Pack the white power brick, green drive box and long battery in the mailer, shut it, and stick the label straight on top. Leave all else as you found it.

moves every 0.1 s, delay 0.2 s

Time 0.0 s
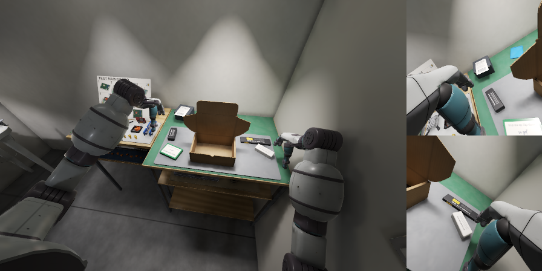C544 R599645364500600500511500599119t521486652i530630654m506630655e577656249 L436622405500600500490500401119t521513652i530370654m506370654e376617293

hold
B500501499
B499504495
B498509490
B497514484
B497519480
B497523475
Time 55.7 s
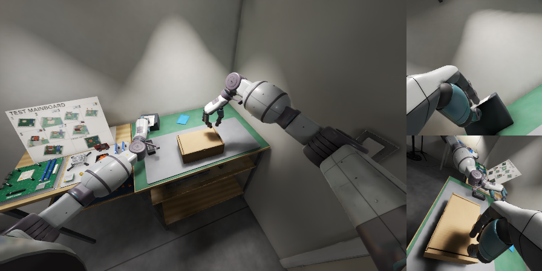C544 R516632407507600502400507493016t521540653i530576654m506577655e597585320 L406653432484555582510584446009t522458653i530430654m506428654e370627270

Lt500495500i500499499m500505500
Lt500497500m500500499
Lt500497499i500505500m500502499
Lt501494498i500507499m500504498
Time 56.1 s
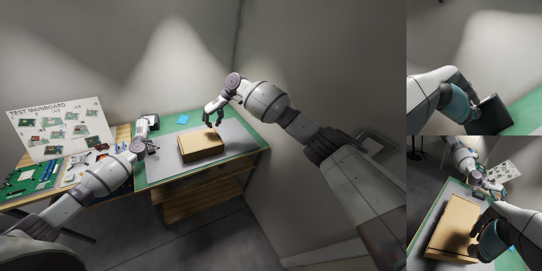C544 R516631407507600502400507493016t521540653i530576654m506577655e597585320 L406652432484555582510584446004t521456654i530431654m506431656e369627270

Lt501492497i499509498m500506498
hold
L500498501
L500491501m501504498
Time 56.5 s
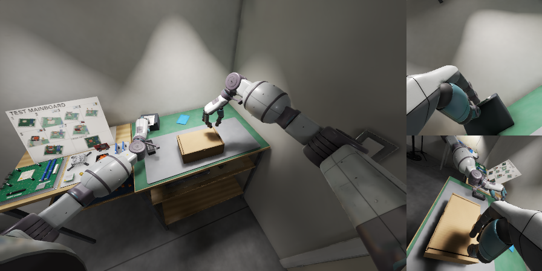C544 R516631407507600502400507493016t521540653i530576654m506577655e597585320 L406652432484554582510584446000t522453653i530433655m505432655e369627270

L500481502
L500471502t501493498m501503498e490487504
L507471497m500502499e490488503
L519479490i500505498e495495500
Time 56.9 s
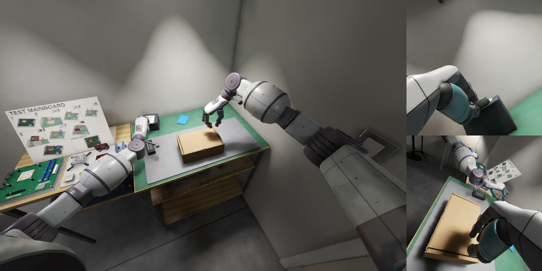C544 R516632407507600502400507493016t521540653i530576654m506577655e597585319 L406648432484555582510584446000t522452652i529435654m506435654e369626270

L532490484e503505498
L542490482500499500500e509510499
L548492480e514513500
L549495478500499500500e517515500
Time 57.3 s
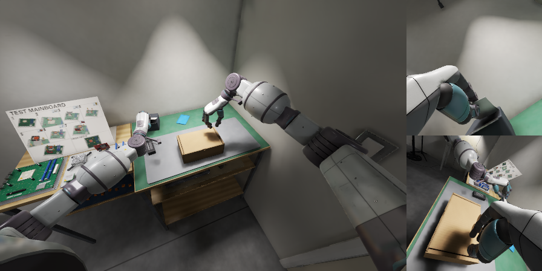C544 R516632407507600502400507493016t521540653i530576654m506577655e597585320 L414639429484555582510584446000t522451652i529435654m506435654e367623271

L548495478e520517500
L548493478500499500500e522517501
L548494477500498500500e524518502
L548492477e526518503
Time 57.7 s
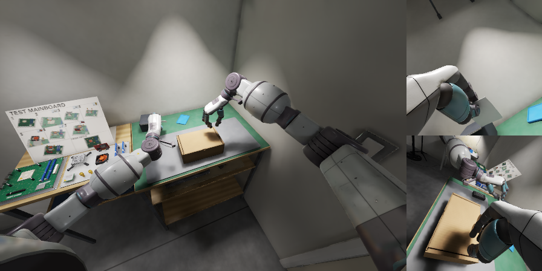C544 R516632407507600502400507493016t521540653i530576654m506577655e597585320 L434636420483555582511584446000t522451652i529435654m506435654e373630270

L548492477500498500500e528519503
L547489477500498500500e531518503
L547490477500498500500e533518503
L547489477501497500500t500495499e536517504
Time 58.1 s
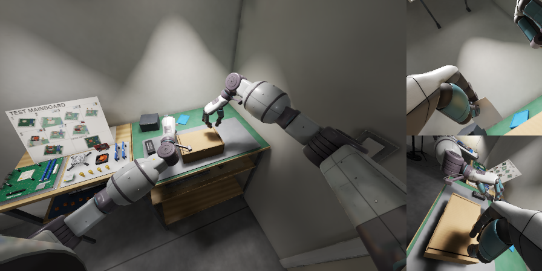C544 R516632407507600502400507493016t521540653i530576654m506577655e597585319 L454633410481555581512584447000t522451652i529435654m506435654e384637271

L547491476500497500500e538518504
L547491476500497500500e541517503
L548495476500497500500t500496499i500504499m500501500e543516502
L548496477500497500500t500497499e544514501
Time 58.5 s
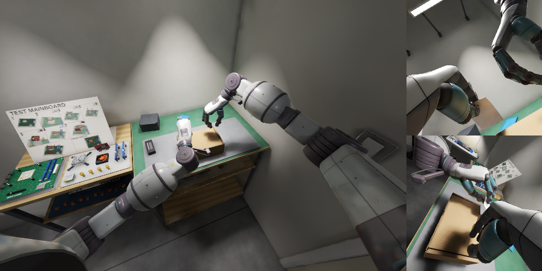C544 R516632407507600502400507493016t521540653i530576654m506577655e597585320 L472629401478555581514584447000t522452652i529436654m506435654e399645273

L540499481500497501500e539512500
L531502485500497500500e530509499
L518502492e518505499
L506500498
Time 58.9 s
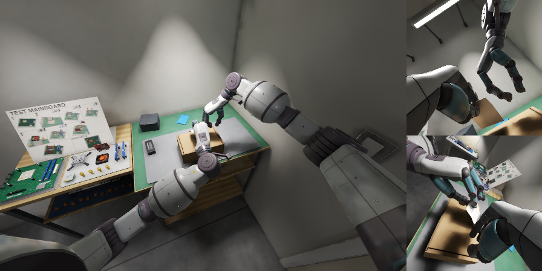C544 R516632407507600502400507493016t521540653i530576654m506577655e597585320 L493627390474555580517584448000t521452653i530436654m506434654e417651273

hold
hold
L499507497
L498513494
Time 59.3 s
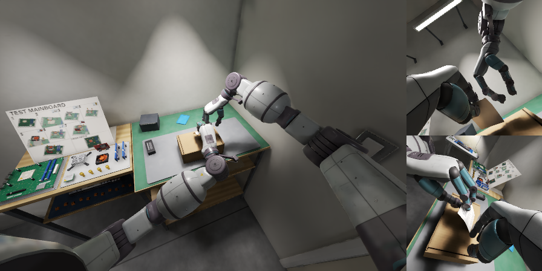C544 R516632407507600502400507493016t521540653i530576654m506577655e597585320 L498627388473555579518584448000t521452653i530436654m506434654e422652273

L499518493
L500516493
L501514494
L501512495
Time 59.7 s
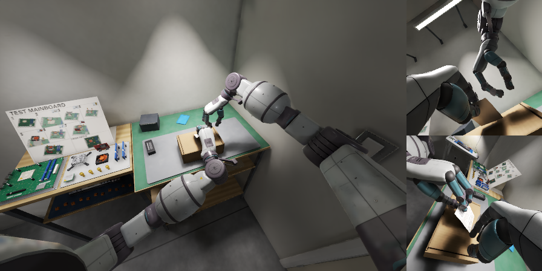C544 R516632407507600502400507493016t521540653i530576654m506577655e597585320 L497632386473555579518584448000t521452653i530436654m506434654e420653270

L501508497
hold
hold
L499500502500498499500e501499504
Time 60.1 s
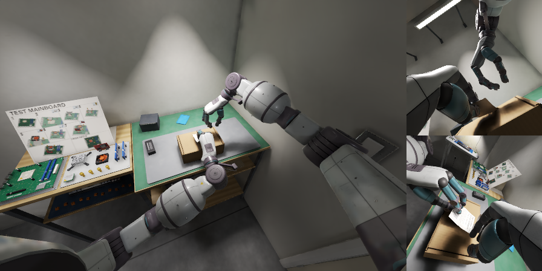C544 R516632407507600502400507493016t521540653i530576654m506577655e597585320 L498637383473555579518584448000t521452653i530436654m506434654e420654267

L499500503501497498500e505500504
L499500504501497498500
L499500503501497497500
L499499503501497497500
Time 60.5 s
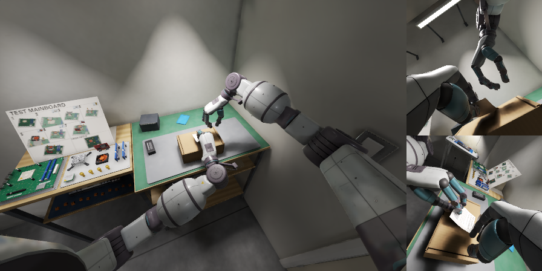C544 R516632407507600502400507493016t521540653i530576654m506577655e597585320 L497637384472555579519584449000t521452653i530436654m506434654e421654268

L499500503500497497500
L499501503500496497500
L499500503501497498500
L500500502501498499500
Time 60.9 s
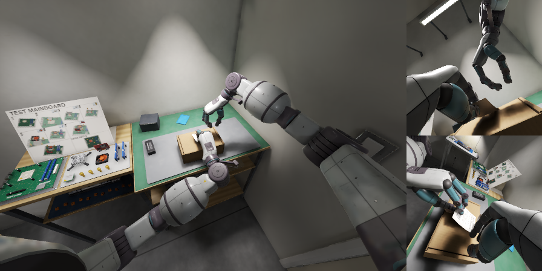C544 R516631407507600502400507493016t521540653i530576654m506577655e597585320 L497637385471555578526583451000t521452653i530436654m506434654e424655268

hold
hold
hold
R490505499t500501500i500499500m500499500 L500504498
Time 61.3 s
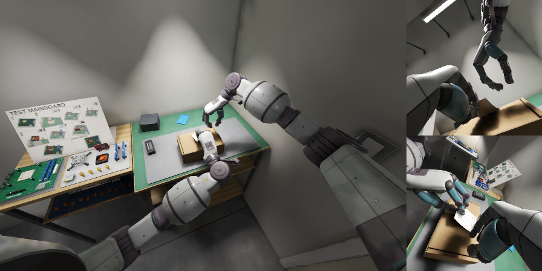C544 R516632407507600502400507493016t521540653i530576654m506577655e597585320 L497637386470555578529583453000t521452653i530436654m506434654e427655268

R479510498e489501504 L501508497500499500500
R471514498 L501510497
R471512499 L501508498500499500500
R471515498 L501506498
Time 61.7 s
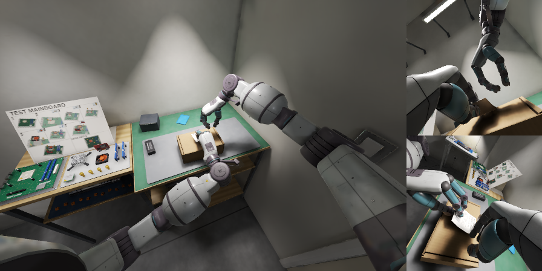C544 R511634407506600502400507493015t521541653i530576654m506576655e595586320 L497639386469555578529583453000t521452653i530436654m506434654e427655267

R474516497
R481516497 L500499500
R489516498
R496511499
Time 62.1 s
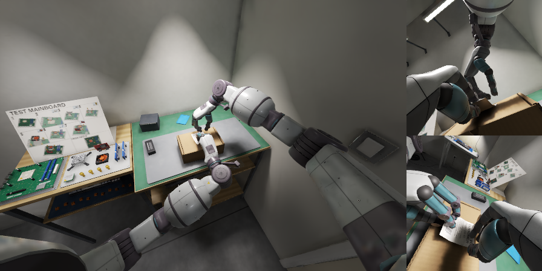C544 R499640406507600502400507493014t521541653i530575654m506576655e587588322 L497641385468555577530583453000t521452653i530436654m506434654e428656266

hold
R501500500
hold
hold
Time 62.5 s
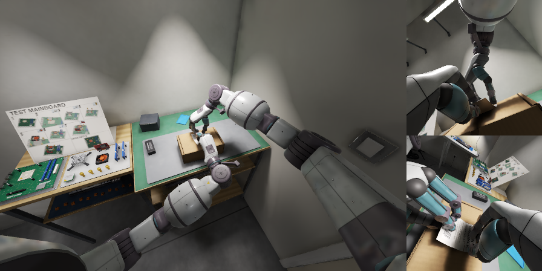C544 R496644406507600502400507493014t521541653i530575654m506576655e585590322 L497641385468555577530583453000t521452653i530436654m506434654e428656266

R500503500
R500506500
R501508500
R501509500i500501501
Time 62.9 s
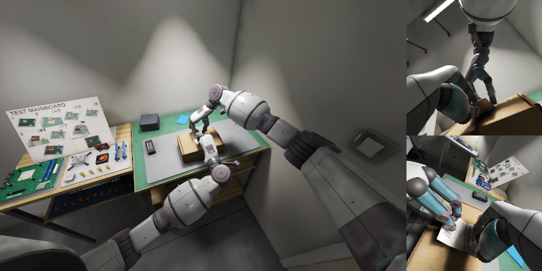C544 R496644406507600502400507493014t521541653i530575654m506576655e585591322 L497641385468555577530583453000t521452653i530436654m506434654e428656266

R501509500i500502501
R502510501 Lt499495499i500505498
Ri500504502 Lt499494498i500506498
Rm500502501 Lt499493498
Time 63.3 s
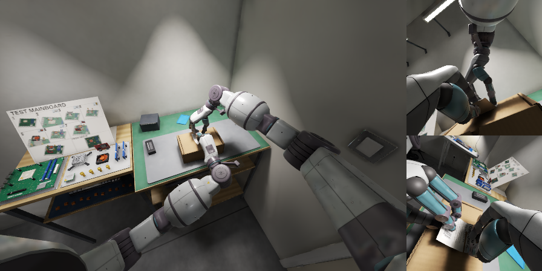C544 R496645406506600502400506493012t521541653i530573654m506574654e585591322 L497641385468555577530583453000t522452653i530436654m506434654e428656267

Ri500505502
Rm500502501 Lm500502500
Ri500506502m500503501
Ri500507502
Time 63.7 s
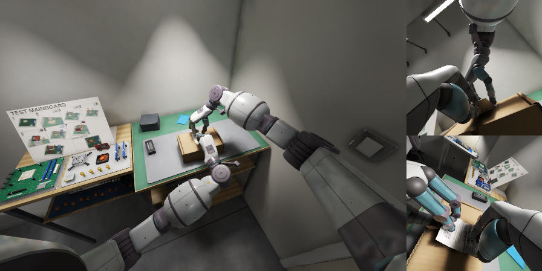C544 R496645406505600502400505493012t521541653i530572654m506574654e584591323 L497642385468555577530583453000t521452653i530436654m506434654e428656267

Lt500495498i500505498
Ri500508502 Lt500498500i500502500m500500499
Lt500501500i500499500m500499500
Ri500508502
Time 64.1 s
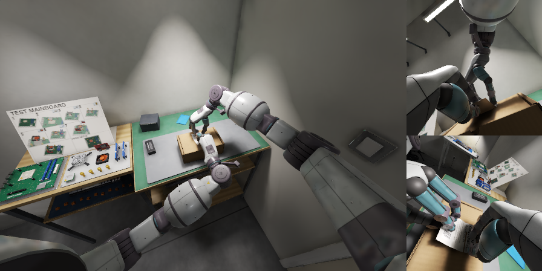C544 R496645406505600502400505493013t521541653i530573654m506575654e584591323 L497641385468555577530583453000t521452653i530436654m506435655e428656267

Ri500508502 Li500498499m500498500
Lt500501500i500498500
Ri500509502 Lt500503500i500496500m500496500
Lt500508500i500492500m500492500
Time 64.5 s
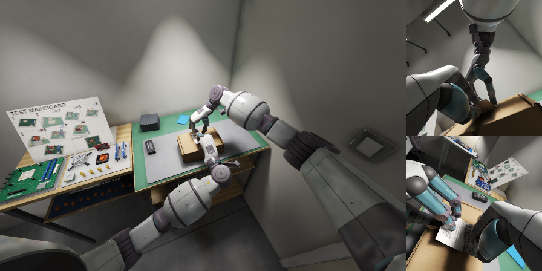C544 R496645406505600502400505493013t521541653i530574654m506576654e584591323 L497641385468555577530583453000t521454653i530435654m506434655e427656267

R501510500 Lt500508500i500492500
Ri500509503 Lt500507499
Lt501505499
Ri500510503 L501499499t501503500
